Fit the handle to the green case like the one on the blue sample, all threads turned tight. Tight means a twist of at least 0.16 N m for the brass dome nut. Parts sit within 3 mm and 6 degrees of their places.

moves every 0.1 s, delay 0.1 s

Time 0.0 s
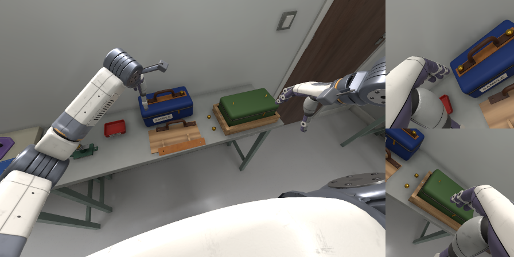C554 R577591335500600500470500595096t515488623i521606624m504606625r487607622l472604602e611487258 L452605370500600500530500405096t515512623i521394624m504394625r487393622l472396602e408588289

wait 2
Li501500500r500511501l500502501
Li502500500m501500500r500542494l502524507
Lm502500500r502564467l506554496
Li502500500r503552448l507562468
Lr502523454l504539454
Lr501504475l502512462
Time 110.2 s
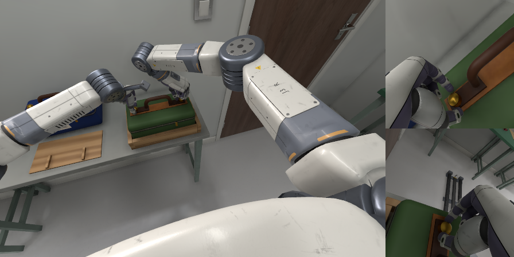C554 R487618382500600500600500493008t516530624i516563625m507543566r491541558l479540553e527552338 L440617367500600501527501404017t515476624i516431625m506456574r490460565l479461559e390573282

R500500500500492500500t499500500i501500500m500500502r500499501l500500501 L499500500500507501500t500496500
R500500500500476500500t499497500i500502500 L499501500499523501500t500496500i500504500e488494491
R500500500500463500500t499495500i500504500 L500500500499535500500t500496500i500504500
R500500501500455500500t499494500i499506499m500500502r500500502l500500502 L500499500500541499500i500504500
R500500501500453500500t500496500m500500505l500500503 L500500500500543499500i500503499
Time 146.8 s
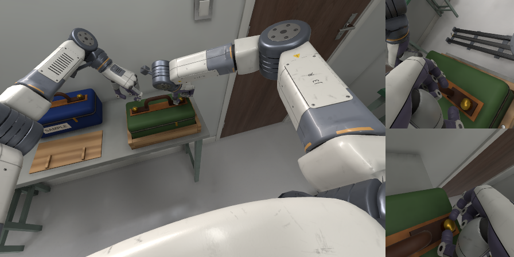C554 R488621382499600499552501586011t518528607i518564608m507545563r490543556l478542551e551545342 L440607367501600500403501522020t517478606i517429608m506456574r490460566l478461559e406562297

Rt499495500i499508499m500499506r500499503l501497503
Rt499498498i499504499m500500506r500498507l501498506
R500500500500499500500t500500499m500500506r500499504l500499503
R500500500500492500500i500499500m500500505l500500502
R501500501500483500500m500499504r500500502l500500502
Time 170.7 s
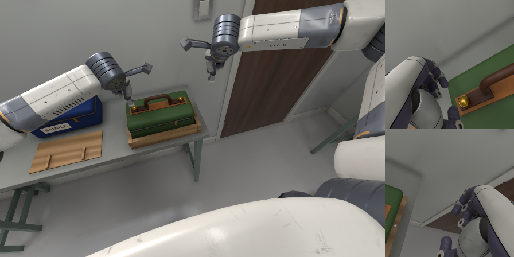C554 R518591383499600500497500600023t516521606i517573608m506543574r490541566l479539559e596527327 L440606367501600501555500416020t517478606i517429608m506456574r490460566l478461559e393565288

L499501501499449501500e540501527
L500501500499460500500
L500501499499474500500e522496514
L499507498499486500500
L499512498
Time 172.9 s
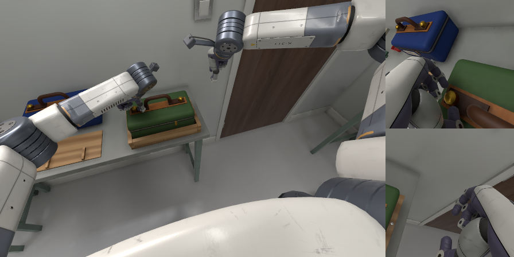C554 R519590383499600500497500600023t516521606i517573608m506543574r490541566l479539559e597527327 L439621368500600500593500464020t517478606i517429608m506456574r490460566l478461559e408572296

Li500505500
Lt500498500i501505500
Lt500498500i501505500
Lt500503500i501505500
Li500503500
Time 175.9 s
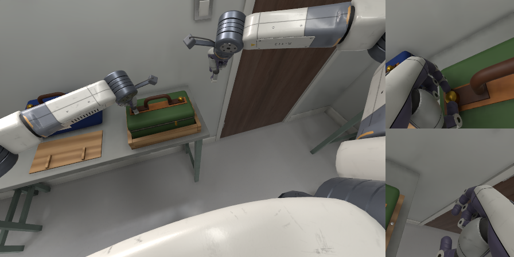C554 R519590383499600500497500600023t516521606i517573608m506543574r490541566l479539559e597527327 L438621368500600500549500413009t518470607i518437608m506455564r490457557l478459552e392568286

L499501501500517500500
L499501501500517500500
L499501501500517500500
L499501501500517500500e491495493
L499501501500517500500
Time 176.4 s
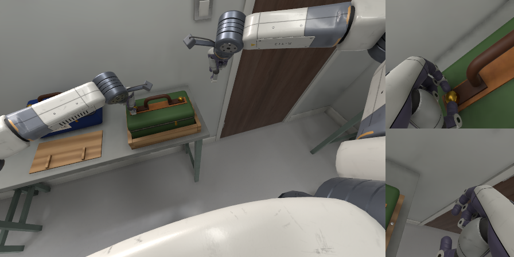C554 R519590383499600500497500600023t516521606i517573608m506543574r490541566l479539559e597527327 L438621369500600500520500402009t518470607i518438608m506455564r490457557l478459552e387567282

L499501501500517500500
L499501501500517500500
L499501501501517500500
L499501501501516500500
L499501501500513500500
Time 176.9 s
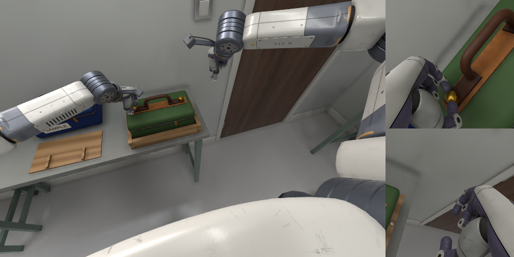C554 R519590383499600500497500600023t516521606i517573608m506543574r490541566l479539559e597527327 L439621369500600501489501401009t518470607i518438609m506455564r490457557l478459552e384566279

hold
hold
hold
L499501500500506500500
L499501501500513500500
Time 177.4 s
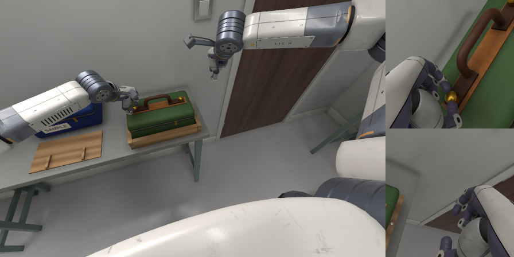C554 R519590383499600500497500600023t516521606i517573608m506543574r490541566l479539559e596527327 L438621369500600500480500402009t518470607i518437609m506455564r490457557l478459552e383566279

L499501501500516500500
L499501501500515500500e499496500
L499501501500515500500
L499501501500515500500
L499501501500515499500
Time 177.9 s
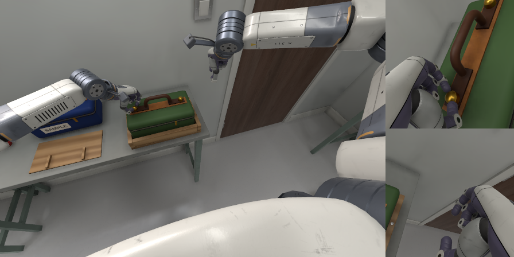C554 R519590383499600500497500600023t516521606i517573608m506543574r490541566l479539559e596527327 L439621369499600500454500411009t518470607i518438609m506455564r490457557l478459552e383565279

L500501501500514499500
L500501500500509500500i503517490m500500499r500500499l500499499
hold
L500501500500501500500
hold
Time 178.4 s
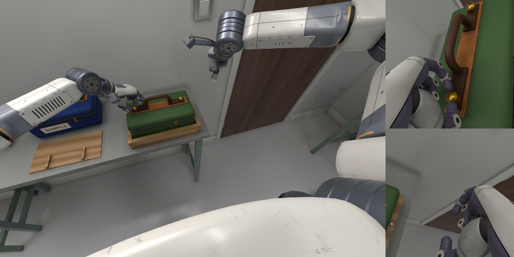C554 R519590383499600500497500600023t516521606i517573608m506543574r490541566l479539559e597527327 L439621369500600500440500420008t514469607i525439608m506455563r490457556l478458551e384566279

Lt505487493i495514491
hold
hold
hold
Lt505487493
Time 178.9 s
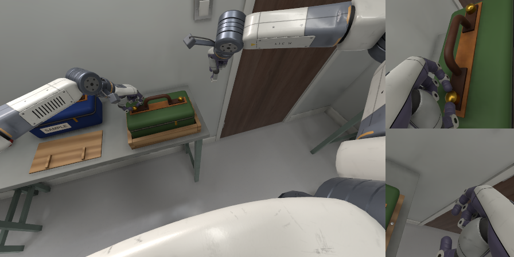C554 R519590383499600500497500600023t516521606i517573608m506543574r490541566l479539559e597527327 L439620369500600501440500420007t514469607i520438608m506455563r490457556l478458551e384566279

Lt502494496i500508496
Lt499500500i501500500
Lt499502500i500498500
Lt499505500i501495500
Lt500509499i499489500m500501503r500501502l501501502
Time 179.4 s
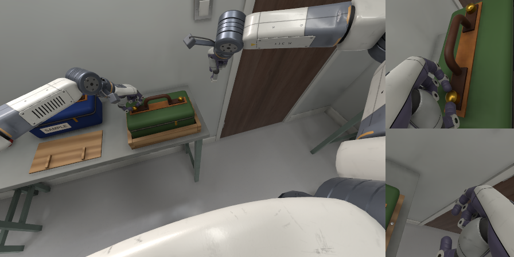C554 R519590383499600500497500600023t516521606i517573608m506543574r490541566l479539559e597527327 L439621369500600501440500420009t514470607i520437608m506455563r490457556l478458551e384566279

Lt501507500i498491500m500501506r500503504l500501503
Lt502504499i497495499r500502506l500501504
Li498500499m500500506r500501504l501502506
L500500500500495500500t502500500m500500506r500500502
L500500500500487500500r500500502l501500502
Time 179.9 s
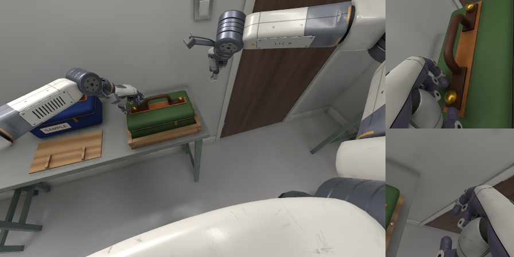C554 R519590383499600500497500600023t516521606i517573608m506543574r490541566l479539559e597527327 L439621369500600500441500420021t516478606i517428607m506456570r490459562l478460556e384566279

L500500500500476500500m500500503r500500502l500500502
L500500500500467500500r500500502
L500500500500460500500r500500502
L500500500500454500500r500500502
L501500501500450500500
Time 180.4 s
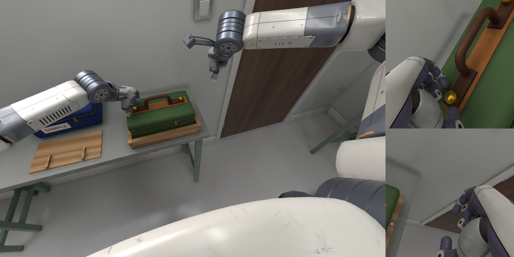C554 R519590383499600500497500600023t516521606i517573608m506543574r490541566l479539559e597527327 L438621369500600500491500400020t517478607i517429607m506456574r490460565l478461559e385566280

L501500501500448500500
L501500501500447500500
L500501500499446501500
L500500500499449501500e541506526
L501500499499459501500
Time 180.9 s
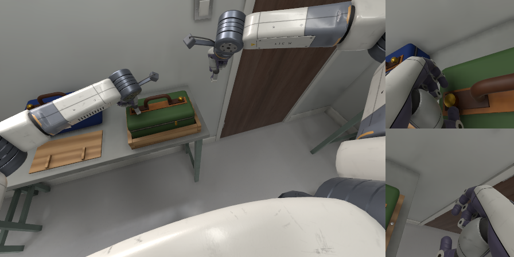C554 R519590383500600500497500600023t516521606i517573608m506543574r490541566l479539559e597527327 L438621369500600500576500435020t517478607i517429607m506456574r490459566l478461559e402571293

L501500499499473500500
L500501499499486500500
hold
hold
hold
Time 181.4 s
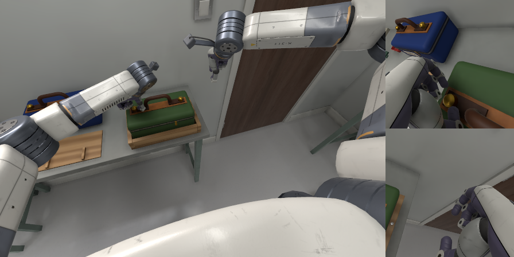C554 R519590383500600500497500600023t516521606i517573608m506543574r490541566l479539559e597527327 L439621369500600500594500465020t517478607i517429607m506456574r490459566l478461559e409572296

L501500498
L502501496t500495500i500505501
L501501496
Li500505500
Li501506500
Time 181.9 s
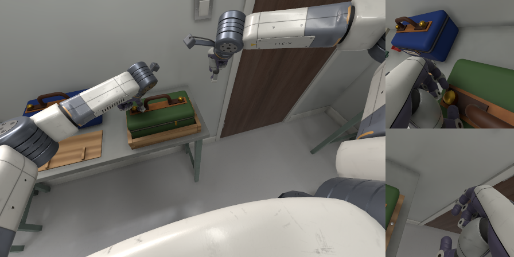C554 R519590383499600500497500600023t516521606i517573608m506543574r490541566l479539559e597527327 L439621368500600500593500464014t517474607i517433608m506456574r490459566l478461559e408572296

Lt501499500i501506500
Lt501498500i501505500
Lt500497499i500500499
Lt500496500
Lt500499499i500504498
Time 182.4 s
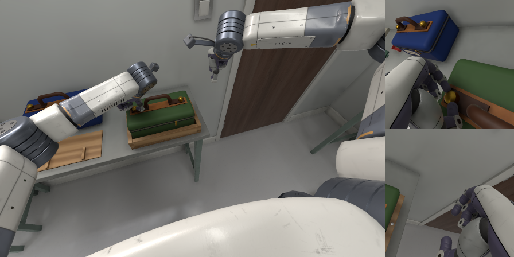C554 R519590383499600500497500600023t516521606i517573608m506543574r490541566l479539559e597527327 L439621368500600500593500464009t517470606i518437608m506456574r490459566l478461559e408572296

Lt500498499i501506498m500500499r500500499l501500499
Lm500500497r500500498l501500498
Lt500497499i501506498r500500497
L501500500501501500500m500500497r500500497l500500497
L501501500500507500500t500496498i501507497m500500497r500500497
L500501500500514500500t500495498i501508497m500500497r500500497l500500498
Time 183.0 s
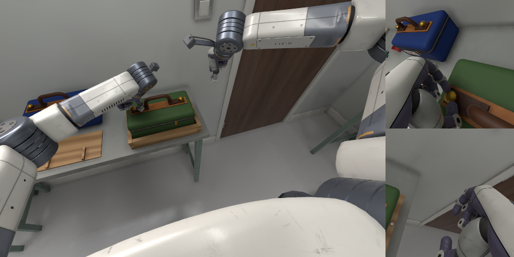C554 R519590383499600500497500600023t516521606i517573608m506543574r490541566l479539559e597527327 L439621368500600500593500463008t517470606i518437608m506456570r490460562l479461556e407572295

L500501500500517500500i502509496m500500497l500499498e485495493
L500501501500516500500t500494497m500500497r500499498
L501501501500510500500i502510495l500499498
Lt500493497
Li502511495r500499499
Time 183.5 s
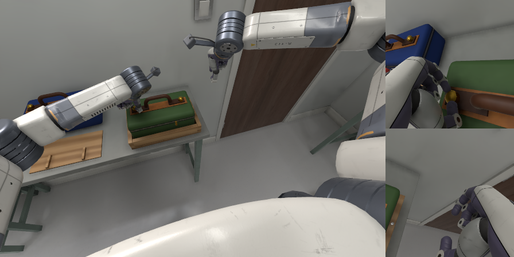C554 R519590383499600500497500600023t516521606i517573608m506543574r490541566l479539559e597527327 L439621368500600500582500442008t518469606i518438608m506456566r490459559l478459554e402571293

Lt500492496i502512494
hold
Lt500491495i502513493
hold
Lt501490495i503514493m500499499r500500499
L501501501500504500500
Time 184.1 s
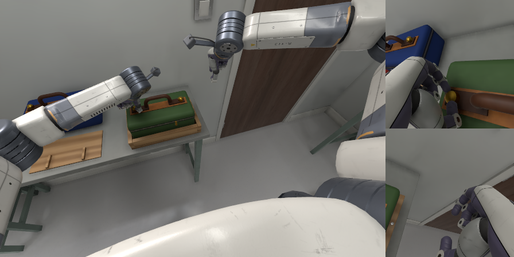C554 R519590383500600500497500600023t516521606i517573608m506543574r490541566l479539559e597527327 L439621368500600500582500442008t518469606i518438608m506456566r490458559l478459553e402571293

L500501501500512500500t501488494i503515491m500499498r500499499l500499499
L501501501500518500500
L501501501500520500500
L501501501500516500500m500500499r499500499l500500499
L501501501500508500500t501487493i504517490
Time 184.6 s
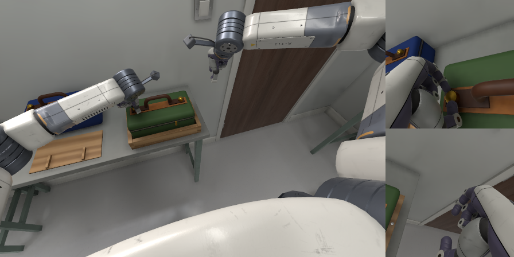C554 R519590383499600500497500600023t516521606i517573608m506543574r490541566l479539559e597527327 L439621368500600500564500424008t518469606i518438609m506455564r490457557l478458552e396570289

Lm500500499r500500498
Lr500499499
hold
L501501501500504500500
L501501501500512500500e492496495
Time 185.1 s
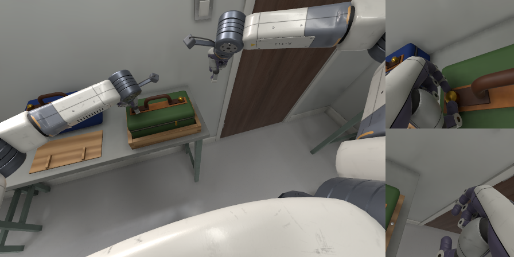C554 R519590383500600500497500600023t516521606i517573608m506543574r490541566l479539559e597527327 L439621368500600500560500420008t518469606i518438609m506455563r490457556l478458551e395570288

L501501501500518500500
L501501501500520500500
L501501501500516500500
L501501501500509500500
hold
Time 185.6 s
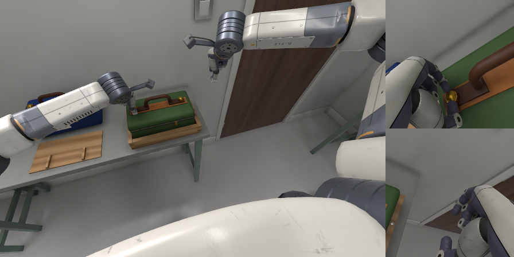C554 R519590383500600500497500600023t516521606i517573608m506543574r490541566l479539559e597527327 L439621369500600500535500406008t518469606i518438609m506455563r490457556l478458551e390568284

hold
L501501501500508500500
L501501501500516500500
L501501501500519500500
L501501501500519500500e492494494
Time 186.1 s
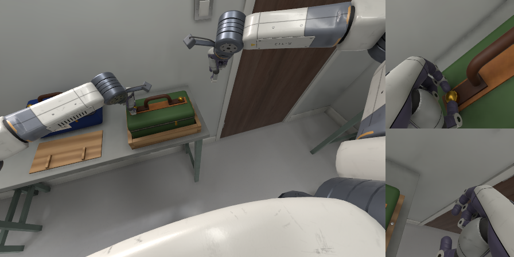C554 R519590383500600500497500600023t516521606i517573608m506543574r490541566l479539559e597527327 L439621369500600500517500401008t518469606i518438609m506455563r490457556l478458551e387568282

L501501501500512500500
hold
L501501500t499488494i503515491
Lt499487493i503517490
L501501500500501500500
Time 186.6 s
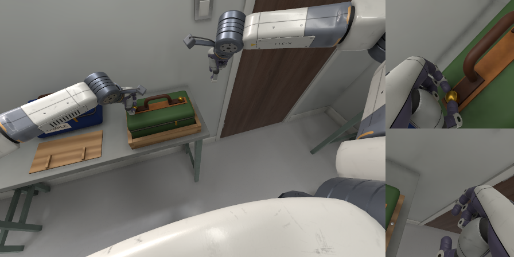C554 R519590383500600500497500600023t516521606i517573608m506543574r490541566l479539559e597527327 L438621369500600500506500400008t518469606i518438609m506455563r490457556l478458551e386566281

L501501500500508500500i503517490
L501502500500516500500t501486493i498515491
L500502501500519501500
L498502501500518501500
L498502501500512500500
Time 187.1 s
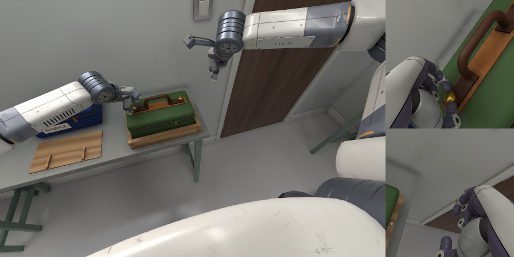C554 R519590383499600500497500600023t516521606i517573608m506543574r490541566l479539559e596527327 L439621369500600501480501402008t517470607i518438609m506455563r490457556l478458551e384566279

hold
hold
hold
L498502501499508500500
L498502501499516500500
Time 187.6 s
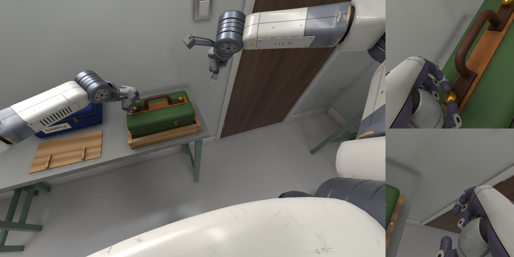C554 R519590383499600500497500600023t516521606i517573608m506543574r490541566l479539559e597527327 L439621369500600500472500404008t517470607i518438609m506455563r490457556l478458551e383566279

L499502501500519500500
L499502501500519500500
L499502501500512500500
hold
L499502501500501500500
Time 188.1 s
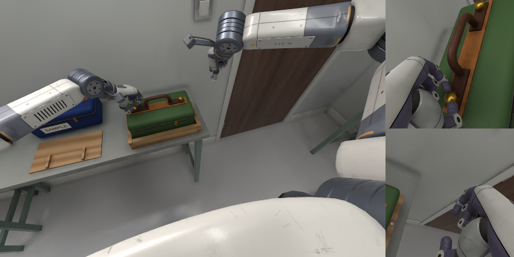C554 R519590383499600500497500600023t516521606i517573608m506543574r490541566l479539559e597527327 L439621369500600500449501414008t518470607i518438609m506455563r490457556l478458551e384566279

hold
hold
L500501501
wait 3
Lt500487494i502514492
Lt500495497i501506497
Lt500501500i500499500
Lt500503500i500497500
Lt500505501i500495500
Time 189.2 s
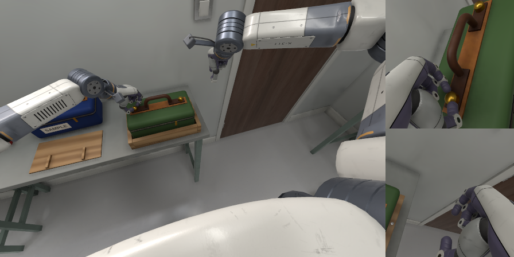C554 R519590383499600500497500600023t516521606i517573608m506543574r490541566l479539559e597527327 L439621369500600500449501414010t518471607i518438608m506455563r490457556l478458551e384566279

Lt499509500i499490500m500501504r500502503l501502502
Lt499505499m500501506r500501503l501502503
Li499495499m500500506r500502507l501502505
Lm500500506l500501504
L499500500500493500500m500500505r500500504
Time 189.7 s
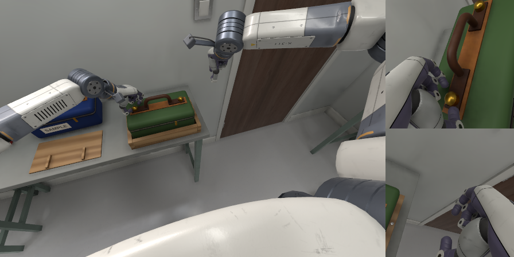C554 R519590383499600500497500600023t516521606i517573608m506543574r490541566l479539559e597527327 L439621369500600500449500414021t517478607i517428608m506456570r490459562l479461556e384566279

L499501500500484500500m500501504r500500502l500500502
L499501499500473501500r500500502e501504500
L499501499500464501500i500501500m500500501l501500502
L500500500500457500500
L501500501500454500500r500501501
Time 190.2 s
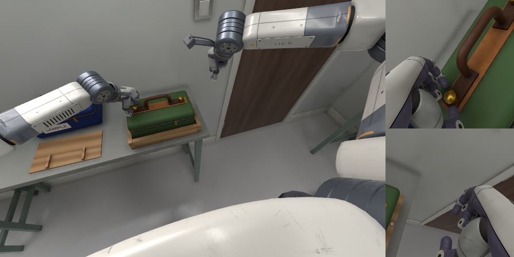C554 R519590383500600500497500600023t516521606i517573608m506543574r490541566l479539559e597527327 L438621369500600500499500400020t517478607i517429608m506456574r490459565l479461559e385568280

L501500501500452500500l500500501
L501500501500451500500e529505524
L500500500500450500500
L500500500500451501500
L501501500499457501500e538505523
